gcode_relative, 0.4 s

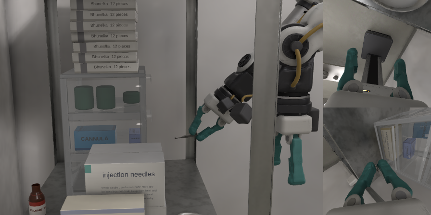R 474 -200 134, 65 -11 -75, 76 -1 65, 5. L 393 87 149, 0 0 -100, 0 -100 0, 72. Camera 653 631 362, -11 -97 -19, -99 12 -1

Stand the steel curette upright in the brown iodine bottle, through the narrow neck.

T1 G91 G1 X8.8 Y33.3 Z20.3 A18.4 B-2.3 C-18.1 S0.0
